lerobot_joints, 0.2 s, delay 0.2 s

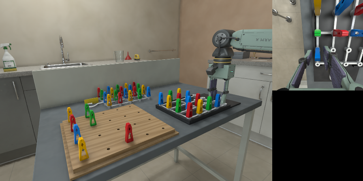R joints 72 102 -82 97 -77 96 -87, 702 -196 63, 0 0 -100, 92 39 0, 34. Torso joints 546. Camera 146 228 281, 96 -11 -27, -13 -99 -4
{"j1.pos": 72.2, "j2.pos": 102.0, "j3.pos": -82.4, "j4.pos": 97.0, "j5.pos": -77.0, "j6.pos": 95.9, "j7.pos": -86.5, "grip.pos": 29, "t1.pos": 546.0}

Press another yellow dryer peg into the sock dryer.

{"j1.pos": 71.7, "j2.pos": 105.7, "j3.pos": -78.3, "j4.pos": 97.7, "j5.pos": -72.6, "j6.pos": 99.0, "j7.pos": -83.9, "grip.pos": 29, "t1.pos": 546.0}
